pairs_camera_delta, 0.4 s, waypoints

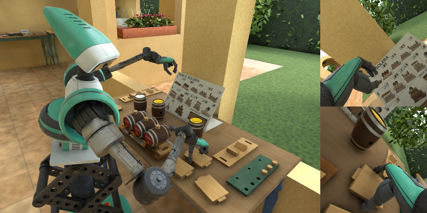R 192 257 1059, 9 93 36, 76 -30 58, 96, tips 15 -12 123, 24 105 124, 6 106 125, -10 40 66, -21 39 60. L 80 -225 1353, 33 69 64, -83 53 -14, 16, tips 15 -31 124, 24 -62 125, 6 -62 125, -10 -40 66, -21 -39 60. Base. Camera 712, 2 -90 -44

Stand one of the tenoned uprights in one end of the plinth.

R: position x=+0 y=+0 z=+0 grip=-23 thumb thumb_x=+0 thumb_y=+11 thumb_z=+2 index index_x=-1 index_y=-9 index_z=+1 middle middle_x=+0 middle_y=-11 middle_z=+0 ring ring_x=+0 ring_y=+0 ring_z=+0 little little_x=+0 little_y=+0 little_z=+0 | L: position x=+0 y=+0 z=+0 grip=-1 thumb thumb_x=+0 thumb_y=+0 thumb_z=+0 index index_x=-1 index_y=+0 index_z=+0 middle middle_x=+0 middle_y=+0 middle_z=+0 ring ring_x=+0 ring_y=+0 ring_z=+0 little little_x=+0 little_y=+0 little_z=+0
